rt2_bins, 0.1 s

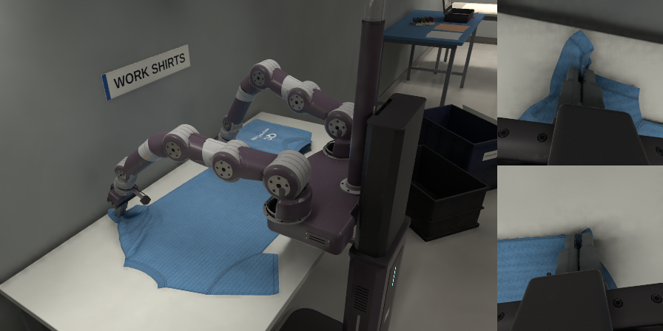R 622 -207 27, 43 0 -91, -1 -100 0, 7. L 706 257 29, 42 0 -91, 0 -100 0, 6. Base. Camera -377 989 904, 50 -71 -50, -83 -55 -4

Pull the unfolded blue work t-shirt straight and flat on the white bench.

0 128 128 128 128 128 128 244 128 128 128 128 128 128 235 128 128 128
